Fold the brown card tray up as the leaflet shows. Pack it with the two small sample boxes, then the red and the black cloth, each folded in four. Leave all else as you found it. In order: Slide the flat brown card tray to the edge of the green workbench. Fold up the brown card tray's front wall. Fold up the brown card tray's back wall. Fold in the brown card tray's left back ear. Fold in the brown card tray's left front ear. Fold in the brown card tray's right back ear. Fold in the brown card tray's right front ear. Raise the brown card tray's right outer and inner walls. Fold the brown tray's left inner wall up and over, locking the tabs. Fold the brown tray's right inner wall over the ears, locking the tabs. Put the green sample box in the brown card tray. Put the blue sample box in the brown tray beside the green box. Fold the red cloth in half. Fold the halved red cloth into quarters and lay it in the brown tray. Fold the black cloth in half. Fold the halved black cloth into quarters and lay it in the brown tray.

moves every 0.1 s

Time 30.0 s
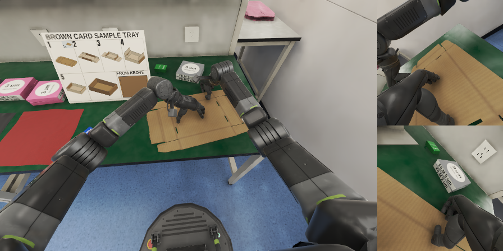C554 R526631396503600492471508595019t517523607i517572608m506544574r490540566l479539560e564589306 L506627353503600501404503471096t515511623i521394624m504394626r487393622l472396602e430591291 E494546

L498508498
hold
Lt501497500
Ri500497499 Lt501498500m500506501
Lt501497500
Lt501497501
hold
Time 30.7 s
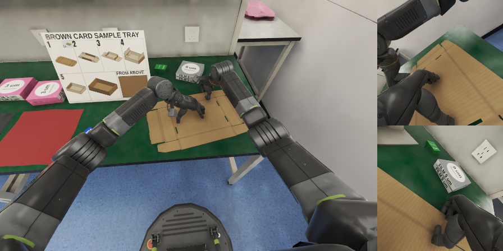C554 R526631396503600492471508595019t517523607i517571608m506544574r490540566l479539560e564589305 L506627353502600501404503471096t515510623i521394624m504394625r487393622l472396602e430591291 E494546

Lm500507502
hold
Ri500496500
hold
hold
hold
hold
Ri500496499
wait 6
R501500498 Lm501506502
R501499497
R501498497i500496499
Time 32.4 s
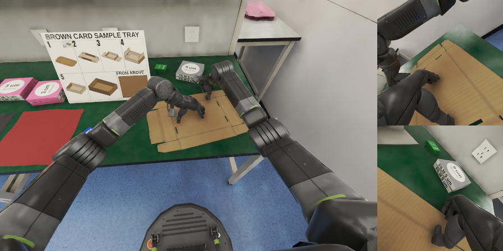C554 R526631395503600492471509595019t517523606i517571608m506544574r490540566l479539560e564589305 L506627353503600501404503471096t516510623i521394624m505394625r487393622l472396602e430591291 E494546

R501497498
R500495498
R500493498 Lm499506501
R500491498 Lm499505501
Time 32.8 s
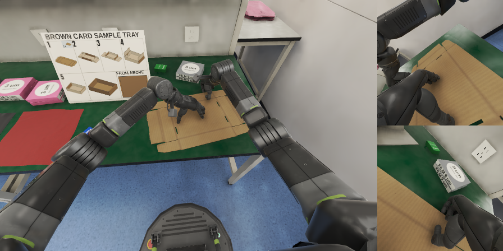C554 R526630395503600491471509595019t517523606i517572608m506544574r490540566l479539560e564589305 L506627353503600501404503471096t516510623i521394624m505394625r487393622l472396602e430591291 E494546

R501490497
R501490497 Lm499505502
R501492497i500502500 Lt500498500m499505502
Lm499505502
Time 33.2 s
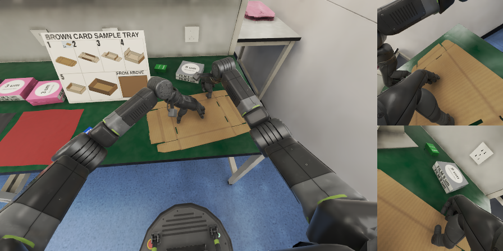C554 R527627394503600492471509595017t517523606i517568607m506544574r490540566l479539560e565589305 L506627353502600501404503471096t516509623i521394624m505394625r487393622l472396602e430591291 E494546

R500497499i500503501
Lt500498501
Lm498505501
hold
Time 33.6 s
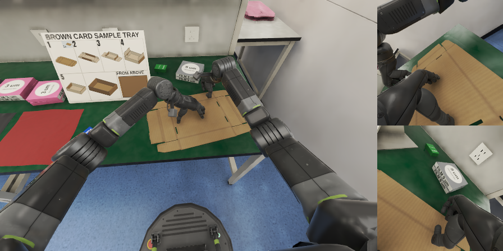C554 R527626394503600492471509595019t517523606i517571608m506544574r490540566l479539560e566589305 L506627353502600501404503471096t515510623i521394624m504394625r487393622l472396602e430591291 E494546

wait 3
Lt500498500m499504502
hold
hold
Lt501498500
Lt501499500m499504501
hold
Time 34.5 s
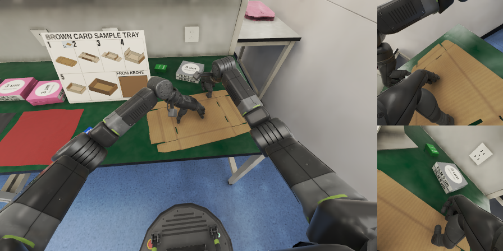C554 R527626394503600492471509595019t517523606i517571608m506544574r490540566l479539560e566589305 L506627353502600501404503471096t515510623i521394624m504394625r487393622l472396602e430591291 E494546

hold
hold
hold
hold
Lm498503502
hold
hold
hold
hold
hold
hold
hold
Lm498502501
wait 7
Lm498502500
hold
hold
hold
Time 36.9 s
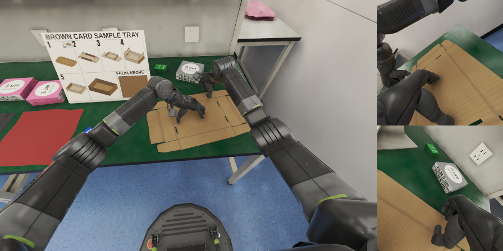C554 R527626394503600492471509595019t517523606i517571608m506544574r490540566l479539560e565589305 L506627353502600501404502471096t515510623i521394624m504394624r487393622l472396602e430590291 E494546

hold
Lm499502502
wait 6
L498507499
L498506499
L498505499
L498504499
hold
L498503499m498502501
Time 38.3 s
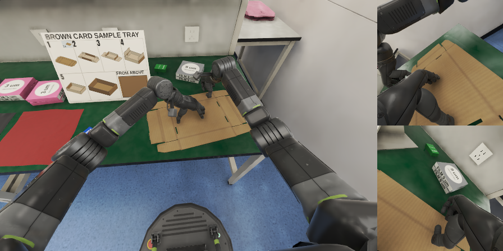C554 R527626394503600492471509595019t517523606i517571608m506544574r490540566l479539560e566589305 L506627352502600501404502471096t516509623i521394624m504393625r487393622l472396602e430590291 E494546

hold
Lt500500501
Lt500503500
Lt499503500
hold
Lt500502499
Lt500501500 B499500500
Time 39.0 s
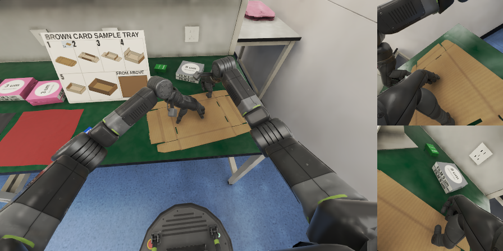C554 R527626394503600492471509595019t517523606i517571608m506544574r490540566l479539560e566589305 L506627352502600501404502471096t515512623i521394624m504393625r487393622l472396602e430590291 E494546

B491500500
B476500500
Lm500503501 B461500500
B451500500
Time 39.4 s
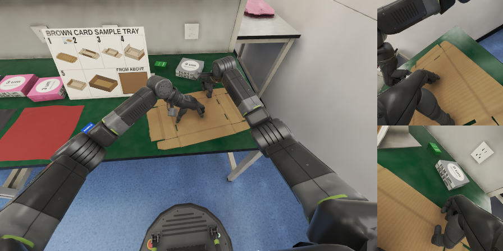C554 R527627392503600491471509595019t517523606i517571608m506544574r490540566l479539560e566589303 L506627351502600501404502471096t515513623i521394624m500391625r487393622l472396602e430590289 E494546

B447500500
Lm503505501 B451500500
Lm503504501 B462500500
Lm503504501 B478500500
